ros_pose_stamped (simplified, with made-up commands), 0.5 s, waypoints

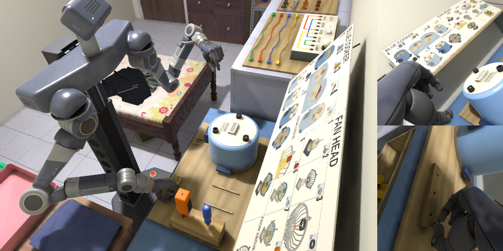R 376 -183 23, 47 -17 -87, 34 94 1, 0, tips 18 36 106, 19 55 107, 7 44 68, -10 41 60, -21 40 54. L 364 359 313, 50 -36 -79, -64 46 -62, 22, tips 15 -21 124, 15 -73 126, 7 -44 74, -10 -40 66, -21 -40 59. Base. Camera 758 -603 1003, -37 60 -71, 90 42 -10
right_pose: {position: {x: 0.3755, y: -0.1833, z: 0.0228}, orientation: {x: 0.169, y: 0.951, z: -0.042, w: 0.254}}
right_gripper: {position: 0.0000}
right_thumb: {thumb_x: 0.0175, thumb_y: 0.0355, thumb_z: 0.1059}
right_index: {index_x: 0.0188, index_y: 0.0545, index_z: 0.1071}
right_middle: {middle_x: 0.0067, middle_y: 0.0439, middle_z: 0.0681}
right_ring: {ring_x: -0.0095, ring_y: 0.0413, ring_z: 0.0602}
right_little: {little_x: -0.0210, little_y: 0.0398, little_z: 0.0544}
left_pose: {position: {x: 0.3642, y: 0.3590, z: 0.3131}, orientation: {x: -0.429, y: 0.842, z: -0.290, w: 0.149}}
left_gripper: {position: 0.0224}
left_thumb: {thumb_x: 0.0154, thumb_y: -0.0209, thumb_z: 0.1244}
left_index: {index_x: 0.0151, index_y: -0.0728, index_z: 0.1256}
left_middle: {middle_x: 0.0066, middle_y: -0.0438, middle_z: 0.0744}
left_ring: {ring_x: -0.0100, ring_y: -0.0404, ring_z: 0.0659}
left_little: {little_x: -0.0213, little_y: -0.0396, little_z: 0.0591}
base: {forward: 0.0000, left: 0.0000, turn_left: 0.000}

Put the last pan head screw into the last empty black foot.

right_pose: {position: {x: 0.4162, y: -0.0405, z: 0.1461}, orientation: {x: 0.121, y: 0.958, z: -0.032, w: 0.257}}
right_thumb: {thumb_x: 0.0174, thumb_y: 0.0375, thumb_z: 0.1048}
right_index: {index_x: 0.0188, index_y: 0.0529, index_z: 0.1062}
right_middle: {middle_x: 0.0066, middle_y: 0.0439, middle_z: 0.0679}
right_ring: {ring_x: -0.0097, ring_y: 0.0413, ring_z: 0.0595}
right_little: {little_x: -0.0204, little_y: 0.0398, little_z: 0.0547}
left_pose: {position: {x: 0.3643, y: 0.3592, z: 0.3130}, orientation: {x: -0.429, y: 0.842, z: -0.290, w: 0.149}}
left_gripper: {position: 0.0227}
left_thumb: {thumb_x: 0.0159, thumb_y: -0.0209, thumb_z: 0.1244}
left_index: {index_x: 0.0149, index_y: -0.0727, index_z: 0.1256}
left_middle: {middle_x: 0.0065, middle_y: -0.0439, middle_z: 0.0746}
left_ring: {ring_x: -0.0101, ring_y: -0.0403, ring_z: 0.0654}
left_little: {little_x: -0.0210, little_y: -0.0396, little_z: 0.0591}
base: {forward: -0.0001, left: -0.0001, turn_left: 0.000}
